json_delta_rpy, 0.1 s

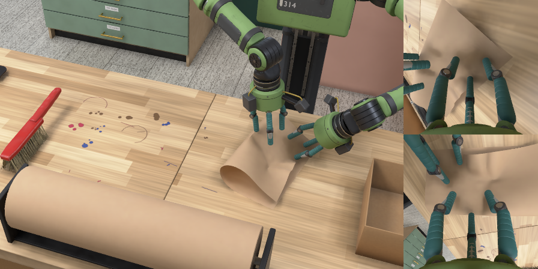R 509 0 81, 1 15 -99, 96 27 5, 62. L 473 80 25, -16 -63 -76, -74 59 -32, 51. Camera 1583 137 1021, -71 -21 -67, -30 95 2

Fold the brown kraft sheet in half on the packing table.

{"right": {"position": {"x": -13.2, "y": -7.9, "z": 0.0}, "rotation": {"roll": -2.5, "pitch": 0.3, "yaw": 0.0}, "grip": 0.68}}
